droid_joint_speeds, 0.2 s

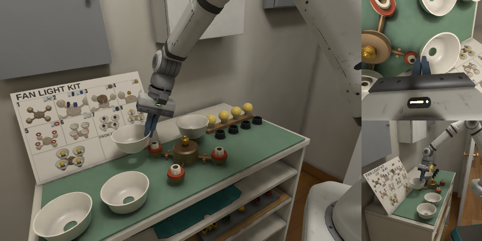R joints 13 29 105 30 39 8, 626 -54 116, 25 27 -93, 64 68 37, 3. Torso joints 491. Base. Camera 216 378 429, 49 -76 -43, -85 -52 -7

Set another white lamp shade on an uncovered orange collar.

[0.42, -0.18, 0.11, -0.01, 0.20, -0.36, 1.00, 0.000, 0.000, 0.000, 0.00]
